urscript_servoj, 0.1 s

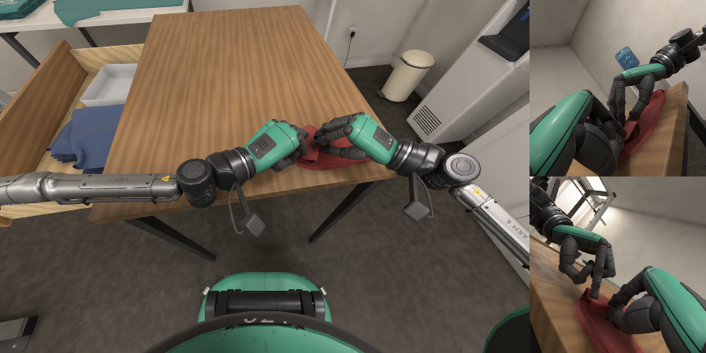R joints -5 54 1 129 -57 29 109, 446 -119 871, 41 65 -64, 34 54 77, 0, tips 17 39 125, 22 55 127, 9 53 126, -12 47 121, -27 49 109. L joints 77 50 -93 134 -22 -32 87, 422 -80 872, 41 -58 -70, -42 57 -71, 0, tips 21 -44 81, 17 -48 125, 6 -44 74, -10 -40 66, -22 -39 60. Torso joints 162. Base. Head 0 46. Camera 177 0 1185, 51 0 -86, 0 -100 0
servoj([-0.0908, 0.9425, 0.0134, 2.2554, -1.0018, 0.5025, 1.9074]) # right
rq_move(255) # right
set_thumb([0.017, 0.039, 0.125]) # right
set_index([0.022, 0.055, 0.127]) # right
set_middle([0.009, 0.053, 0.126]) # right
set_ring([-0.012, 0.047, 0.121]) # right
set_little([-0.027, 0.049, 0.109]) # right
servoj([1.3435, 0.8694, -1.6291, 2.3462, -0.3770, -0.5552, 1.5160]) # left
rq_move(255) # left
set_thumb([0.021, -0.044, 0.081]) # left
set_index([0.017, -0.048, 0.125]) # left
set_middle([0.006, -0.044, 0.074]) # left
set_ring([-0.010, -0.040, 0.066]) # left
set_little([-0.022, -0.039, 0.060]) # left
set_torso([0.162])
set_base([0.000, 0.000, 0.0000])
set_head([0.0014, 0.8008])

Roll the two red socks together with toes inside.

servoj([-0.0855, 0.8247, 0.0495, 2.2582, -1.1544, 0.5950, 2.0087]) # right
set_thumb([0.022, 0.082, 0.099]) # right
set_index([0.018, 0.026, 0.113]) # right
set_middle([0.005, 0.039, 0.119]) # right
servoj([1.3409, 0.8689, -1.6290, 2.3447, -0.3800, -0.5541, 1.5173]) # left
set_index([0.018, -0.048, 0.125]) # left
set_middle([0.006, -0.043, 0.075]) # left
set_ring([-0.010, -0.040, 0.067]) # left
set_little([-0.022, -0.038, 0.060]) # left
set_base([0.000, 0.000, -0.0003])
set_head([0.0014, 0.7990])
